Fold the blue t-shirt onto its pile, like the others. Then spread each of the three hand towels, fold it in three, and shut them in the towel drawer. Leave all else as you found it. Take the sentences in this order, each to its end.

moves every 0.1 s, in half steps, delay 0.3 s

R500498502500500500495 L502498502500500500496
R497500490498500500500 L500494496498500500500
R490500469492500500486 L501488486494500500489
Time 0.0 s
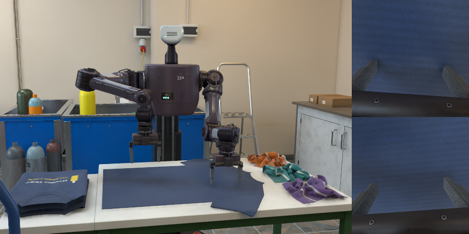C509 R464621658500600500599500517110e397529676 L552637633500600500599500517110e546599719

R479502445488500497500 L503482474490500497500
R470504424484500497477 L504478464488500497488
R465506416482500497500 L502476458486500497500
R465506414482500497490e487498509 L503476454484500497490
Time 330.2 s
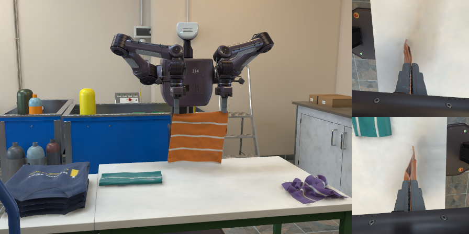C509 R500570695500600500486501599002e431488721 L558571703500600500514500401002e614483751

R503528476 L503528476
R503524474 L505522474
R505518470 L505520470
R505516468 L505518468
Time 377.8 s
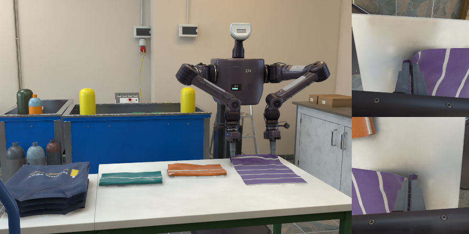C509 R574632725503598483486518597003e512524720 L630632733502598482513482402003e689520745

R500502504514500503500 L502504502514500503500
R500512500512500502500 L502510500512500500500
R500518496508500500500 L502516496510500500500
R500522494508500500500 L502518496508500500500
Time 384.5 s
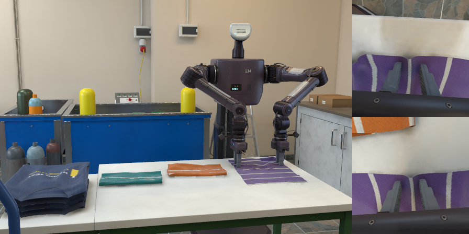C509 R578640707500600499486501599025e519528718 L634640714500600499513499401024e686527743

R500506494498500500495 L502506494498500500495
R500506494 L502506494
R500506494498500500496 L502506496498500500495
R500506494 L500506496
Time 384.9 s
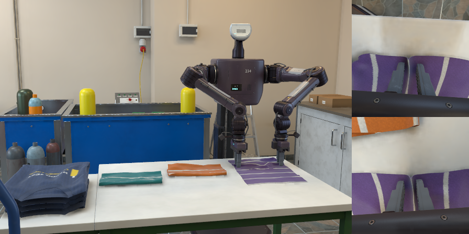C509 R578640705500600499486501599014e519528718 L634640713500600499513499401014e686527743

R500506494498500500496 L500506496498500500497
R500506494 L502506494e494500496
R500506496498500500495 L502506496498500500495e494498496
L502506498
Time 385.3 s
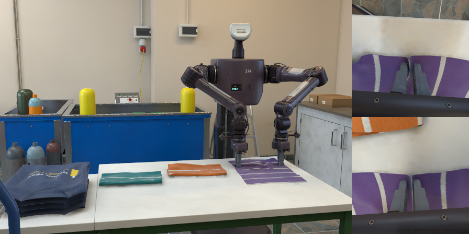C509 R578640704500600498486502599005e519528718 L634640712500600498513498401004e686527743

hold
hold
hold
hold
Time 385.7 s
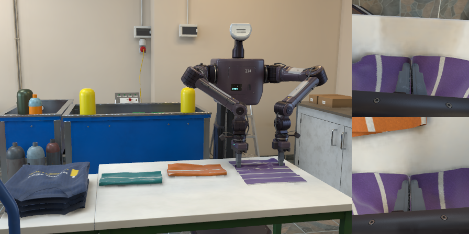C509 R578640704500600498486502599003e519528718 L634640711500600498513498401002e685526743

R498502500 L502504500
R498498500 L502498500
R498492498502500500500 L502492498500500500500
R498484500e502484500 L502484500502500500500
R498478502 L502478502
R498476502502500500500 L502476502502500500500
R498480500 L500480502
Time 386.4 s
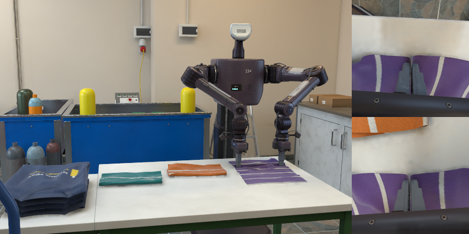C509 R578639703500600499486501599003e519526718 L634639710500600498513498401002e686525743

R498486500 L500486500502500500500
hold
hold
R500498502 L500498502
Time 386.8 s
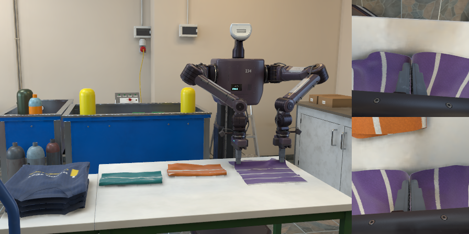C509 R577635703500600500486500599003e518523718 L635635710500600500513500401002e686523744

hold
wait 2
R498484502 L500484502
R498466502 L500464504
R498446502 L500446506
